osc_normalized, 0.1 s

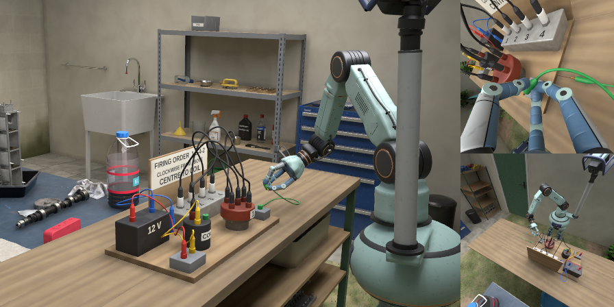R 463 -162 959, 53 63 -57, -12 -61 -79, 5, tips 0 -22 145, 4 2 146, -6 1 147. Base. Camera -240 1413 1491, 47 -85 -24, -87 -49 3

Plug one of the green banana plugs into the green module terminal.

[0.001, 0.020, 0.017, -0.051, -0.141, 0.040, 0.70, 0.000, 0.000, 0.000, 0.000, 0.000, 0.000, 0.000, 0.000, 0.000, 0.000, 0.000, 0.000]
